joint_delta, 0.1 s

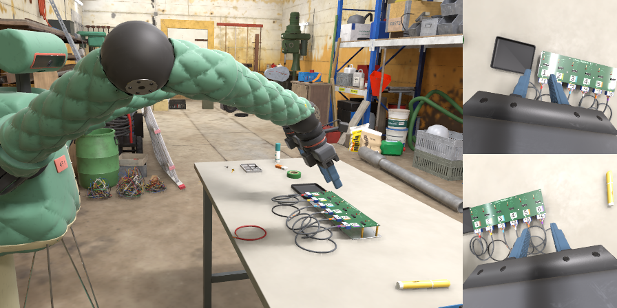R joints -50 141 45 95 97 -49 47, 930 -272 179, 49 4 -87, 7 -100 0, 42. L joints 112 21 -113 84 85 -66 -111, 970 20 155, 48 3 -88, 7 -100 1, 36. Torso joints 497. Camera 488 -1224 507, 16 96 -25, 99 -16 2

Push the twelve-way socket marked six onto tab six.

done
